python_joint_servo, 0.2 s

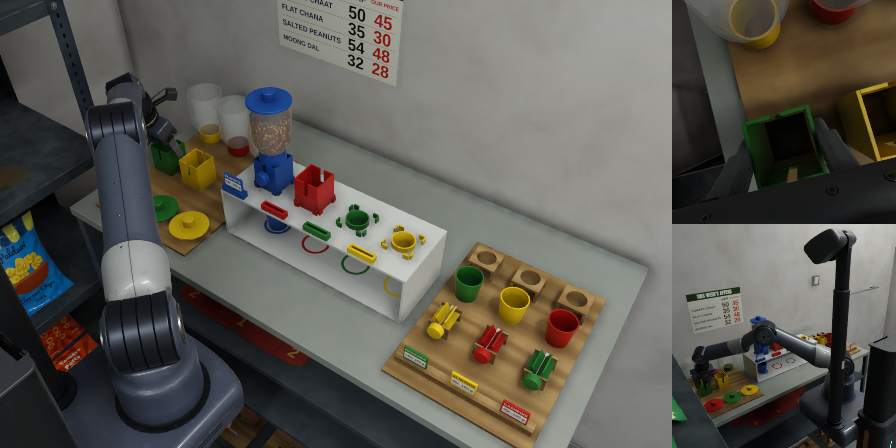R joints -51 70 34 -19 63 56, 557 506 68, 37 0 -93, 2 -100 0, 59. Torso joints 541. Base. Camera -264 -594 1053, 59 42 -69, 58 -81 1
arm.servo_j([-0.883, 1.227, 0.590, -0.329, 1.094, 0.983])
arm.gripper.move(0.059)
torso.move(0.541)
base.move(0.000, 0.000, 0.000)

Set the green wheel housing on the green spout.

arm.servo_j([-0.883, 1.187, 0.595, -0.323, 1.126, 0.971])
arm.gripper.move(0.053)
